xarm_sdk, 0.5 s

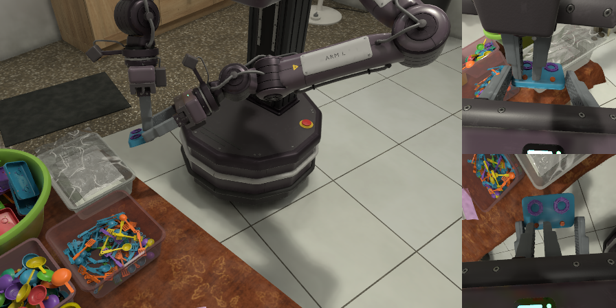R 529 141 165, 26 27 -93, -55 -75 -37, 12. L 523 135 144, 82 -44 -36, -56 -74 -37, 77. Camera 873 673 647, -55 -48 -68, -67 74 2
right.set_servo_cartesian([529.4, 140.7, 165.1, -158.3, -2.4, -37.6])
right.set_gripper_position(91)
left.set_servo_cartesian([523.4, 134.7, 143.6, -134.7, -58.9, -77.7])
left.set_gripper_position(594)

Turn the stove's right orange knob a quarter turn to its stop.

right.set_servo_cartesian([512.2, 116.0, 150.3, -158.4, -2.3, -37.7])
left.set_servo_cartesian([523.3, 134.6, 143.4, -134.8, -58.9, -77.7])
left.set_gripper_position(520)
